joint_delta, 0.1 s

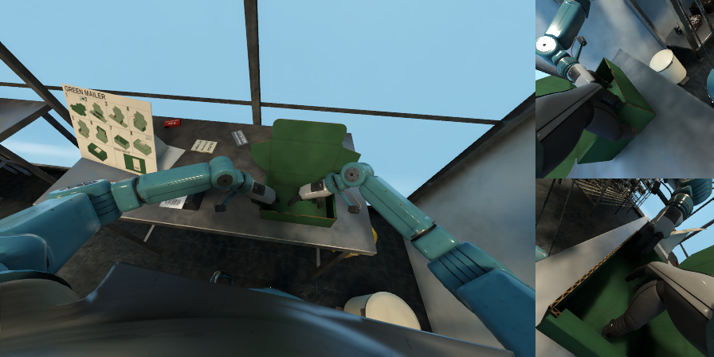R joints 42 23 -53 80 72 -65 -61, 447 -63 17, 7 2 -100, -6 100 1, 58, tips 15 -2 125, 21 107 123, 4 33 71. L joints 45 39 -70 103 63 -48 -36, 409 83 36, 21 0 -98, -6 100 -1, 18, tips 15 -31 126, 22 -65 126, 4 -64 125. Torso joints 407. Base. Head 11 53. Camera 109 15 595, 59 11 -80, 19 -98 0

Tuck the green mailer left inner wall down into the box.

R491500505481515509472497t498499500i500490503m500500500 L499503500498502499499485t501485496i499509498m501512495
